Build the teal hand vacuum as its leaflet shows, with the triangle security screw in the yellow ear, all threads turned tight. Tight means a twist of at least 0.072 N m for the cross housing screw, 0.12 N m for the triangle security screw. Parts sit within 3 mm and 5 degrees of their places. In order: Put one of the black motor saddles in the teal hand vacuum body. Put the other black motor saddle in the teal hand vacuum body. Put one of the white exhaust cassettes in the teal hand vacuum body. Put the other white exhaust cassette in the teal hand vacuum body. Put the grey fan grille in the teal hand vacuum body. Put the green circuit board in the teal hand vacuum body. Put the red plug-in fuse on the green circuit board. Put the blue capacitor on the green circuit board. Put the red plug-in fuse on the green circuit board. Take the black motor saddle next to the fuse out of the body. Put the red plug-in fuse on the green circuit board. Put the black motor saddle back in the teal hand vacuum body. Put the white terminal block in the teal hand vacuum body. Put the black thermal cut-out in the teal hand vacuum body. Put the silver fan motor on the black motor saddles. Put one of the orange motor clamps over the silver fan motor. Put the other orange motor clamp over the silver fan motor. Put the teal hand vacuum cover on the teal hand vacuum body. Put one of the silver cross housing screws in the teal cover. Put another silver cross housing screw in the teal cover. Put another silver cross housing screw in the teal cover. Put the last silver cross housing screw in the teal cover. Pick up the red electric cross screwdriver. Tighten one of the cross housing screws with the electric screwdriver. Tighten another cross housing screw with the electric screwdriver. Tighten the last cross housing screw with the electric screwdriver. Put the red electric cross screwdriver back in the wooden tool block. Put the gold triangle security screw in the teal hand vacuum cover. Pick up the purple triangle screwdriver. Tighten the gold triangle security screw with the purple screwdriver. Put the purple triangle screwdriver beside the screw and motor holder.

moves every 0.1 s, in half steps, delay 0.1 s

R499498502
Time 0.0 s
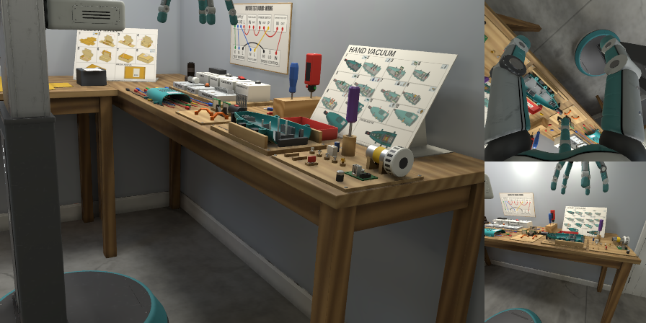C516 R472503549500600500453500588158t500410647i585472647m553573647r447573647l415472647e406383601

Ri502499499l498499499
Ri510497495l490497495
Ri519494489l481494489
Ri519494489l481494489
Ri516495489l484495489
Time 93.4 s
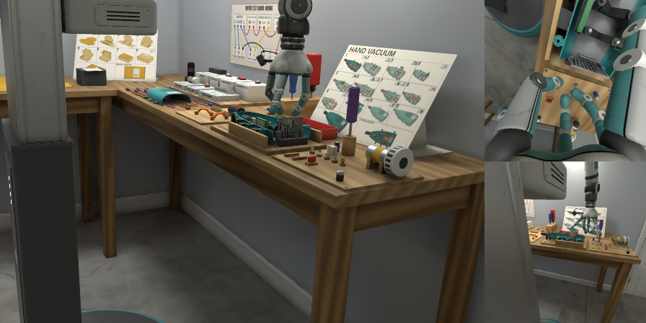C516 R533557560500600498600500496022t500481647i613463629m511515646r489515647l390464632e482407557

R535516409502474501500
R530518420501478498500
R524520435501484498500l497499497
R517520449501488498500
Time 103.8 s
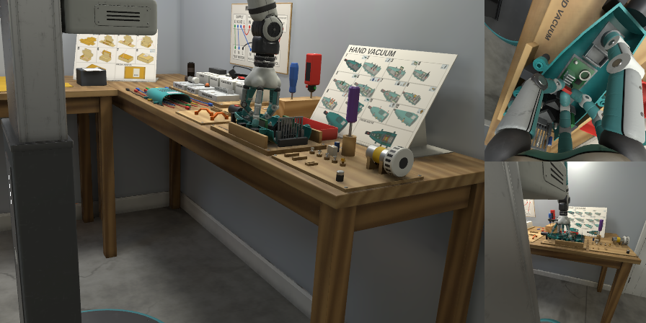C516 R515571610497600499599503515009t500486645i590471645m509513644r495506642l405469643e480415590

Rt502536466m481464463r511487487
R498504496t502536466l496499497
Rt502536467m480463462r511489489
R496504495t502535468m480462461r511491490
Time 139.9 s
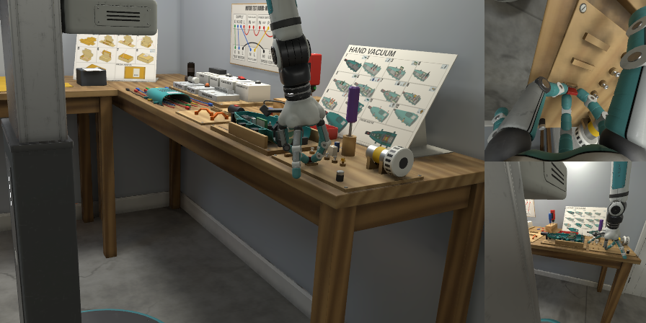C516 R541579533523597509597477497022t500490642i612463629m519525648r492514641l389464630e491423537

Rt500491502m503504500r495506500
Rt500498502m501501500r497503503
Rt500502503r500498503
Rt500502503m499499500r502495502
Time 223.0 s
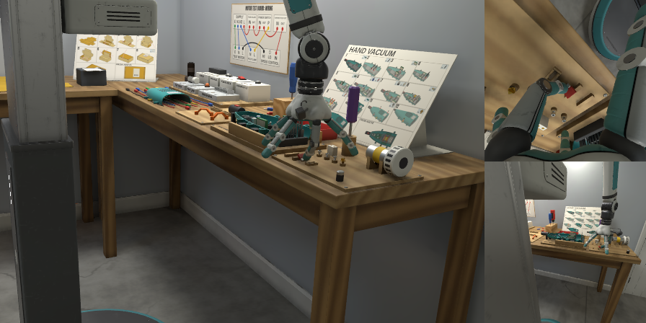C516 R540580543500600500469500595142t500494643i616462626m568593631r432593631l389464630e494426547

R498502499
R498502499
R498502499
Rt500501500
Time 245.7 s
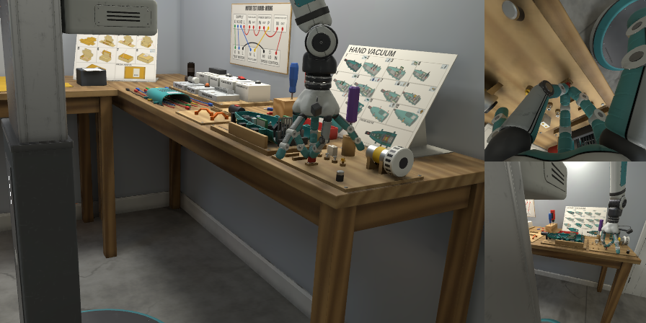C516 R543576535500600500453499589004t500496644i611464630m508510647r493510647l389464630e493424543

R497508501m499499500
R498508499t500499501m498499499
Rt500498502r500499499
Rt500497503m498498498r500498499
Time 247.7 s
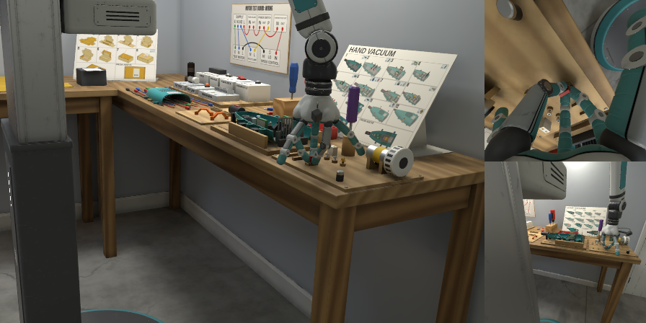C516 R544579534500600501453500589005t500494645i611464630m507510646r494511646l389464630e495427542

Rt500527476m498512505r499512505
R490524505
hold
R496516502
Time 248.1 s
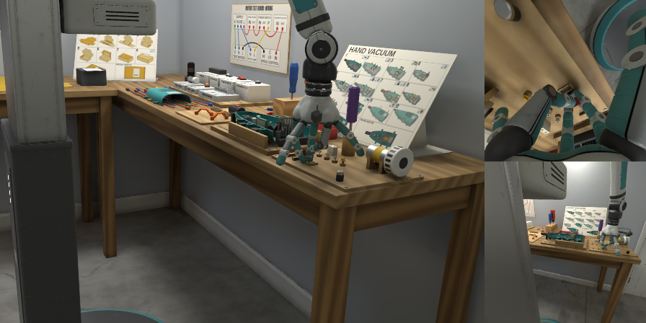C516 R543579534500600501453499588026t500517624i611464630m508521650r494522650l389464630e495427542

R496510502
R496500502
R496492502m498503501
R496484502
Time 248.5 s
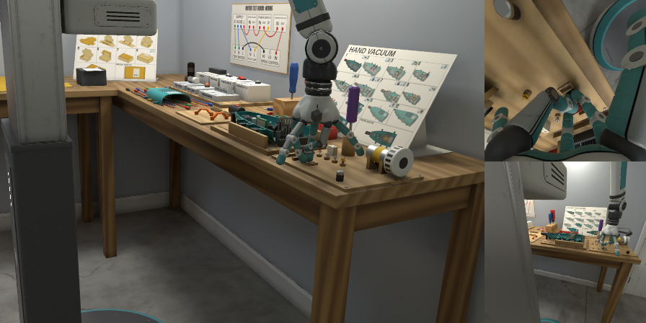C516 R543578535499600501453499588030t500520621i611464630m508523651r492523651l389464630e494427542

R497480501m498501500r501501500
R498480499
R498484499
R498490499m498501500r501501500
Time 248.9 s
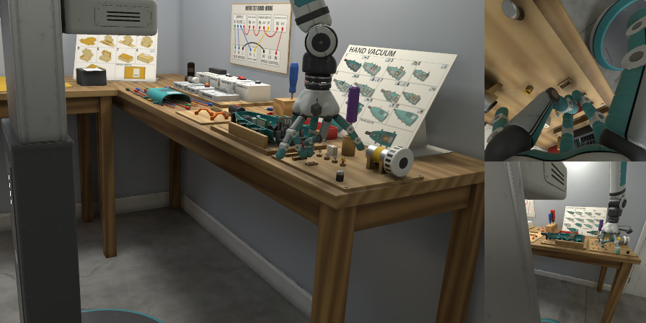C516 R543575535500600500453500588032t500521621i611464630m508524651r491524651l389464630e493424543

R497494501m498502501r500502501
Rm499503501r500503501
Rr500503501
Rr500502501
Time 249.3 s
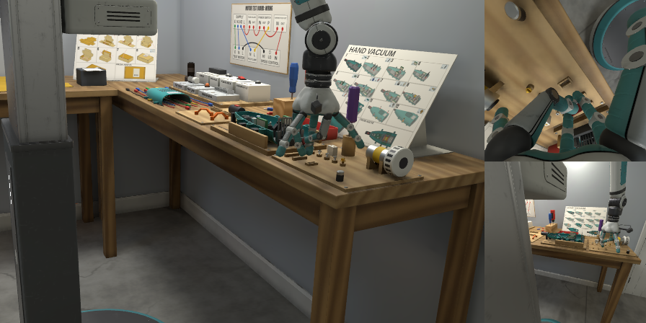C516 R543574535500600500453500588035t500521621i611464630m507527653r491527652l389464630e493423543

Rm499504501r499503501
hold
hold
hold
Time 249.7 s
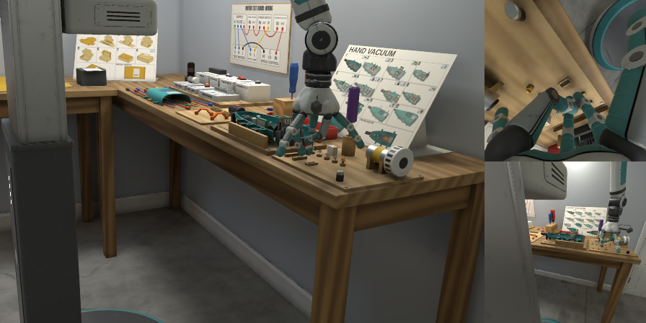C516 R543574535500600500453499588039t500521621i611464630m506530654r490529653l389464630e493423543

hold
hold
hold
hold
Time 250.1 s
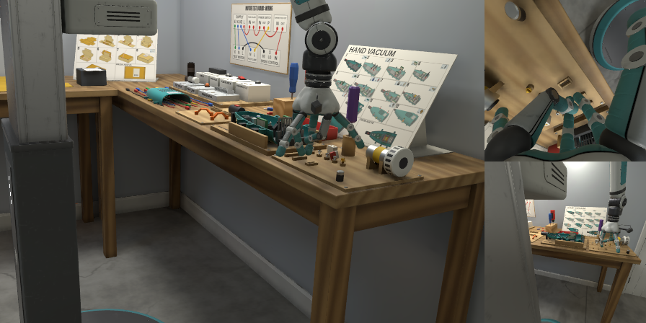C516 R543574535500600500453499588040t500521621i611464630m506531654r490529653l389464630e493423543

hold
hold
hold
R498488499t500478520i501499500m499480493r503480493l498500500
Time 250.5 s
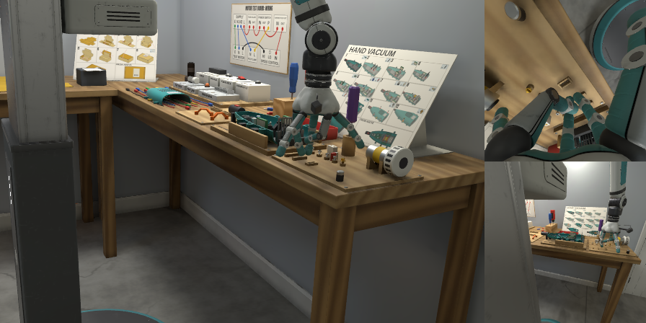C516 R543574535500600500453499588040t500521621i611464630m506531654r490529653l389464630e493423543

R498478499t500464526m501483493r501483493
R498472499t500463522i501499500m504488494r499489494l499500500
R497470501t500473510m507501497r496502497
R499472502
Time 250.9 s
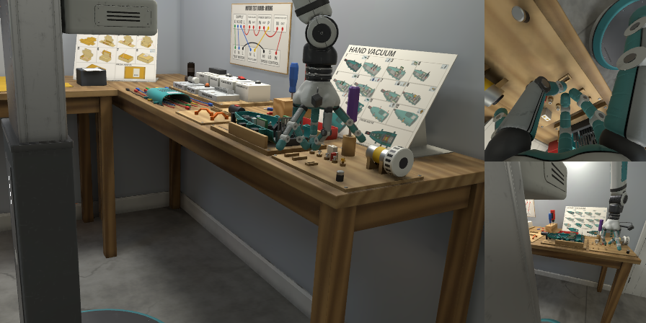C516 R543569535500600500453500589018t500483646i613463629m509515647r490514646l387464629e490419543

R497478501
R497488501
Rt500499500m501501500
hold
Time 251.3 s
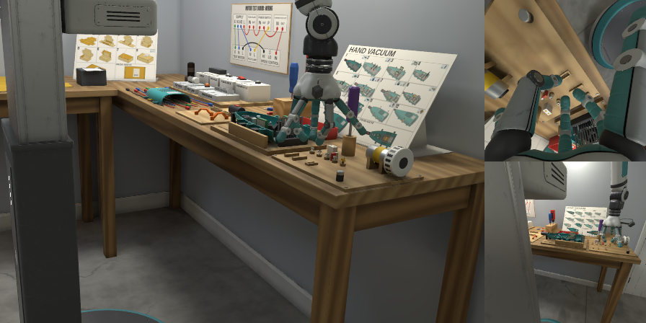C516 R543566535500600500453499588029t500477647i613463629m513518646r487518646l388464629e489417543

hold
R498498499
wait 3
Rt500509500i503499497m495493500r501498500l500500499
hold
Rl501500500
hold
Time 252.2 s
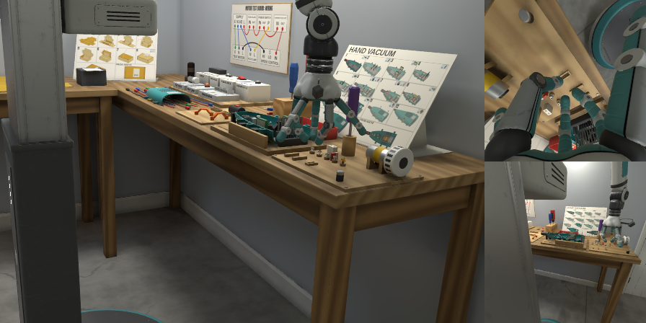C516 R543566535500600500453499588020t500484647i615462627m510514647r488517646l388464629e489418543

Ri501500499
hold
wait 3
R504486505501502498500
R513474513503506495500
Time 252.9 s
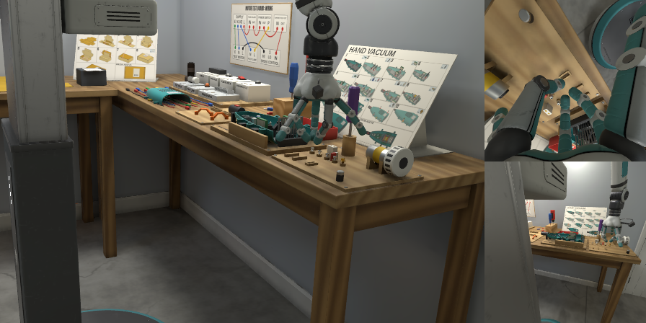C516 R544565535500600501454499589017t500486647i616462626m508512646r488516646l389464629e489417543

R529480525505510491500
R543496536506514490500
R550510540509516489500
R547520538509514489500
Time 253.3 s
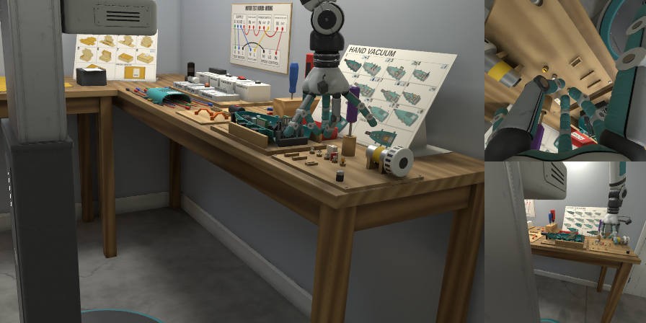C516 R553564542507600505463498593016t500486647i616462626m508512646r488516646l389464629e490418546

R538524530508512491500
R528526524507510493500
R518524516504508493500
R509522508503504495500
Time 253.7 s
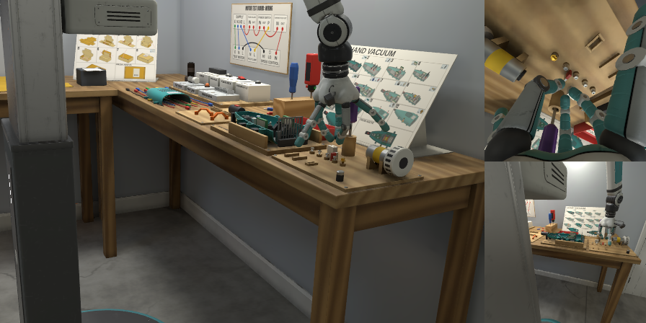C516 R560570548513599509470496595016t500486647i616462626m508512646r488516646l389464629e494424548

R501512503502502497500
hold
hold
R498508499495500497500
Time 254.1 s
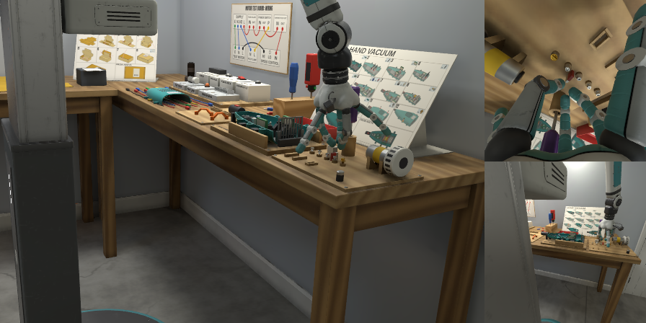C516 R560572548514598510471495595016t500486647i616462626m508512646r488516646l389464629e494425548

R497518501491502495500
R497520501
R497516501
R498512499
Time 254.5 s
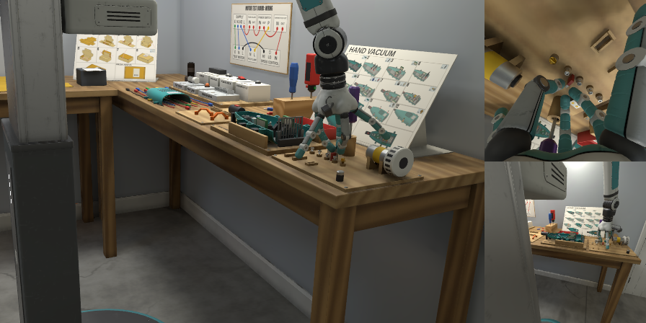C516 R560576548517598506472499596016t500486647i616462626m508512646r488516646l389464629e496428549

R498508499
R497504501
R497502501
hold
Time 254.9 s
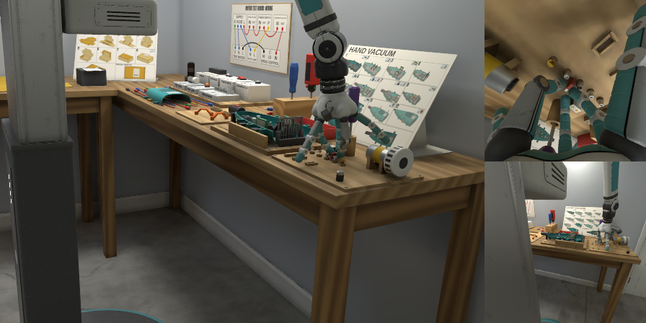C516 R560578548517598506471499596016t500486647i616462626m508512646r488516646l389464629e496429549

hold
hold
Rt500506500m496495500
hold
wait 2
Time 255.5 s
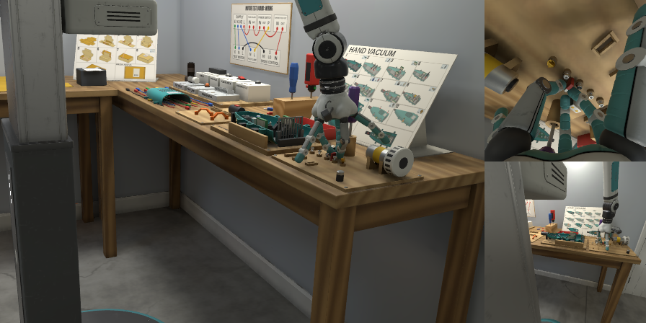C516 R560578548517598506471499596011t500490647i616462626m506509647r488516646l389464629e496429549

Rt500503499m498496499
Rt500504498m498494498
Rt500505498m497493498
Rt500506497m497492496
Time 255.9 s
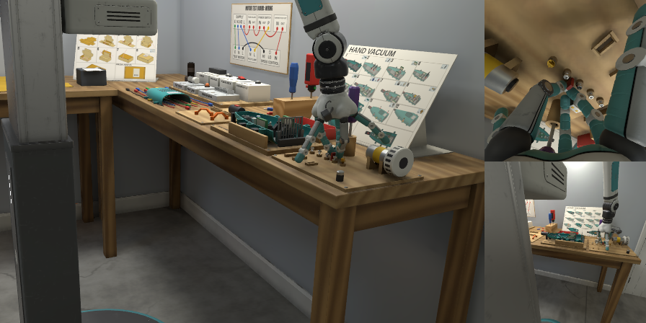C516 R560578548517598506471499596010t500491647i616462626m505508648r488516646l389464629e496429549

Rm497491495
Rt500507496m498491494
hold
hold
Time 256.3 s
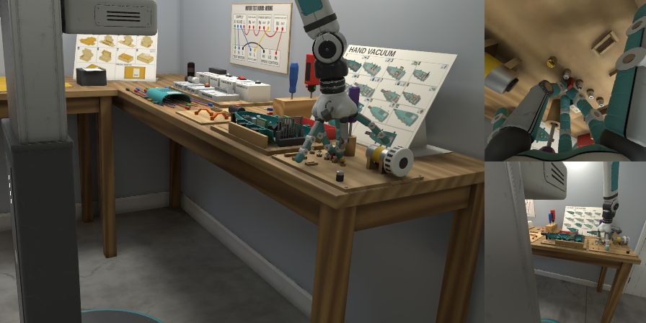C516 R560578548517598506471499596009t500492647i616462626m505507647r488516646l389464629e496429549

R498494499
R497490501
R497486501
R497482501
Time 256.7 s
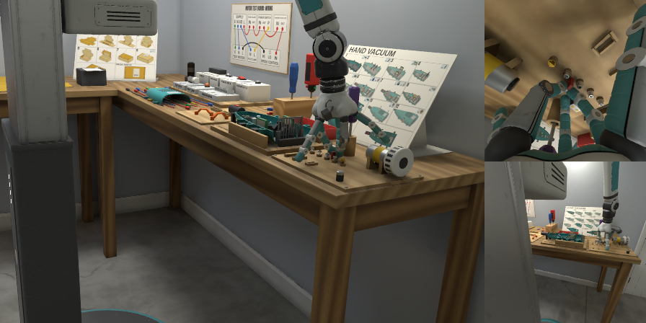C516 R560577548517598506471499596009t500492647i616462626m505507647r488516646l389464629e496428549

R500476500
R500476500
R498478499
R498480499
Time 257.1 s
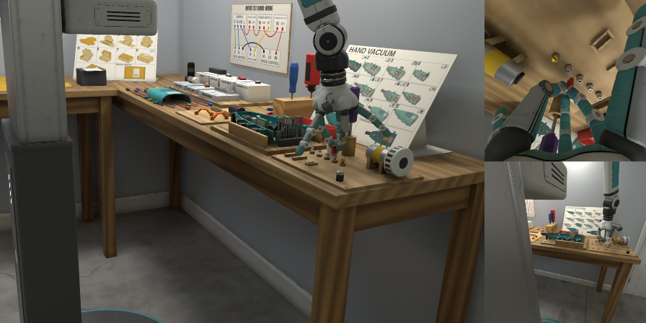C516 R560572548517598506471499596009t500492647i616462626m505507647r488516646l389464629e494424549

R497486501
hold
hold
hold
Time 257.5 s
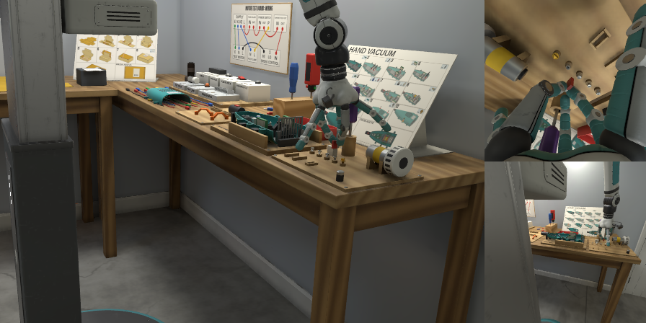C516 R560570548517598506471499596009t500492647i616462626m505507647r488516646l389464629e493423549

R495490497503508499500
R491482492504520500500
R487482487506532501500
R484486483510544504500
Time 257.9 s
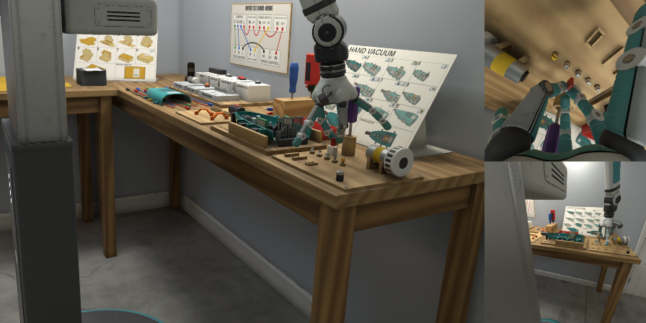C516 R559568547517598506485496599009t500492647i616462626m505507647r488516646l389464629e492421548

R485490479512556503500
R486492477514564504500
R484496476515568507500
R485496474515572507500
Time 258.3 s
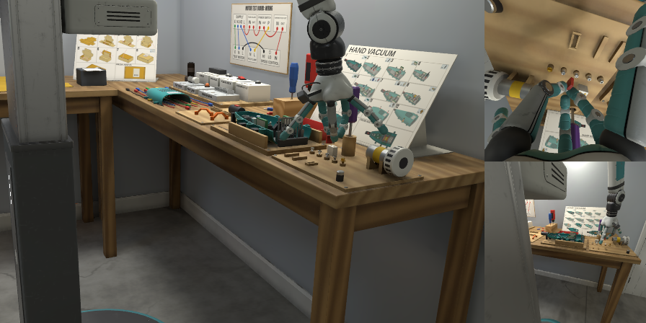C516 R556566542517598508531487594009t500492647i616462626m505507647r488516646l389464629e490419545

R487498475515572507500
R490500475516572508500
R489502477516572508500
R489502477516572508500
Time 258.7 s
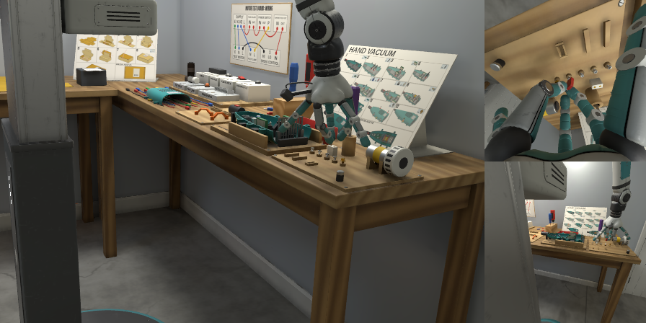C516 R554567537517598511577480561009t500492647i616462626m505507647r488516646l389464629e489419541

R489502477516572508500
R490504478515572509500
R490506478515572509500
R490506478515572509500
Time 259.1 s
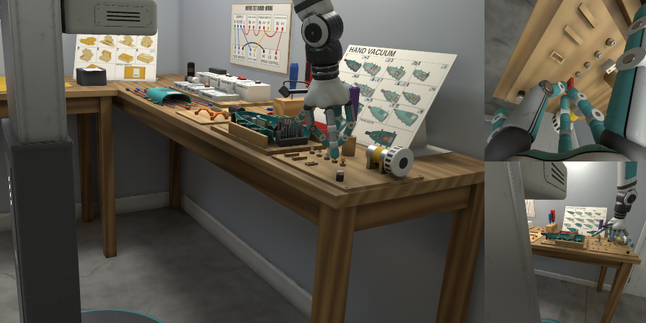C516 R552568532517598513598482509009t500492647i616462626m505507647r488516646l389464629e489420537

R491506476515572509500
R491508476515570509500
R492510479515568509500
R492512479514564511500
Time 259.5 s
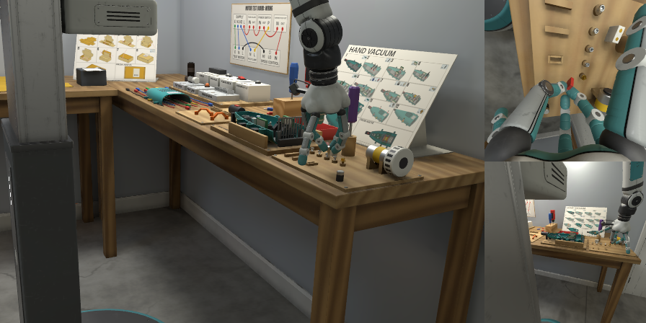C516 R550570527517597516589491456009t500492647i616462626m505507647r488516646l389464629e489422533

R493514481513558510500
R493514484511550509500
R495512490510542506500
R495514492509536505500
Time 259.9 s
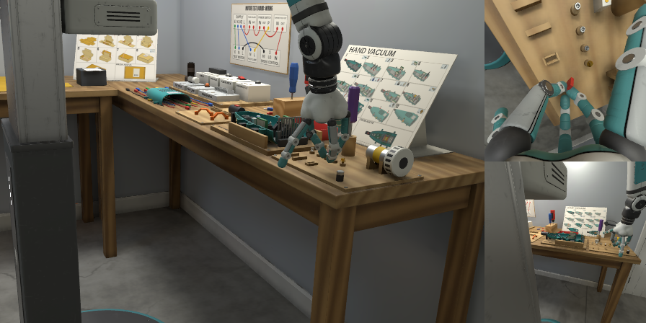C516 R550574523517597518566502425009t500492647i616462626m505507647r488516646l389464629e490425529

R496512495504528505500
R497508498502520504500
R497504501502510501500
hold
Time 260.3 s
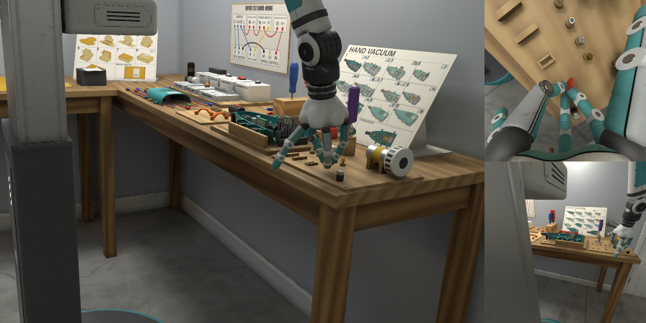C516 R549576523517597518553506416009t500492647i616462626m505507647r488516646l389464629e491427529

hold
R497504501
R497508501
R497508501
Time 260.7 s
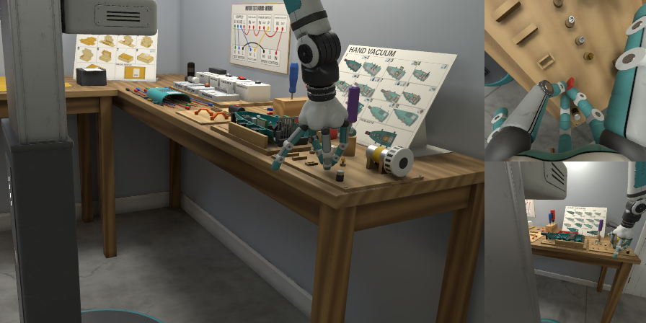C516 R549577523517597518553506416009t500492647i616462626m505507647r488516646l389464629e491428528

R498506499
R497504498
hold
R496500500
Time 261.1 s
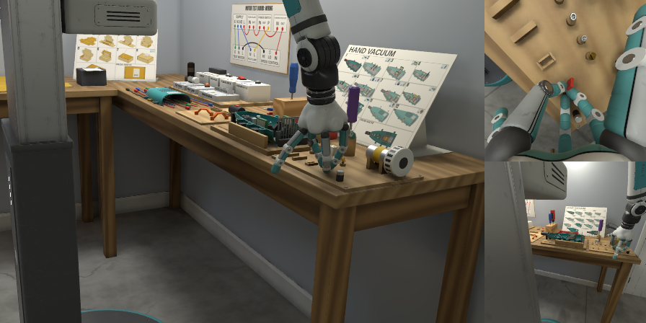C516 R549578522517597518553506416009t500492647i616462626m506507647r488516646l389464629e491428528

R497502498
R497502498499500502500
R497502501496500502500
R497502501495500504500t500499500m498499499
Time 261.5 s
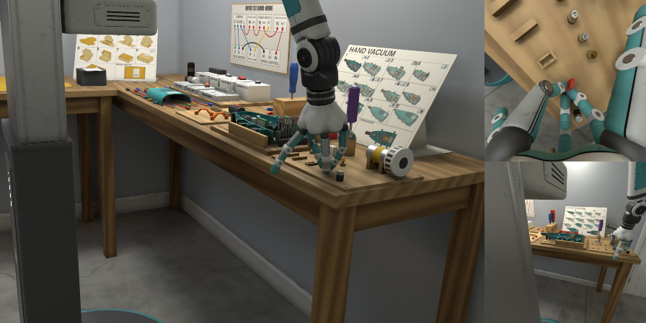C516 R549579522516597517553506415009t500492647i616462626m506507647r488516646l389464629e492429528

R497502501494500506500m498498499
R497502501491500506500m497497499
R497500501491500506500t500502499m497495498
Rt500504498m497494497r499501501
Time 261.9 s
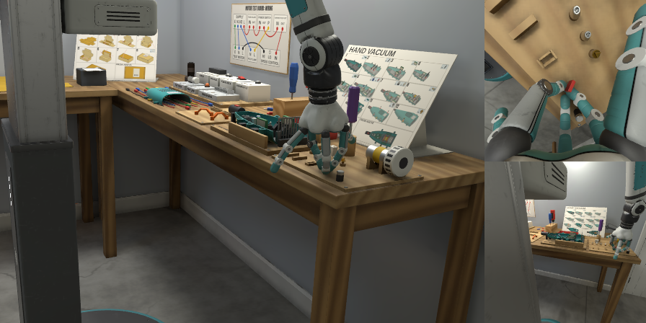C516 R549579522512599512553504415010t500490647i616462626m504507647r488516646l389464629e493429530

Rt500506497
hold
hold
R496500500496500502500t500502500m501499499
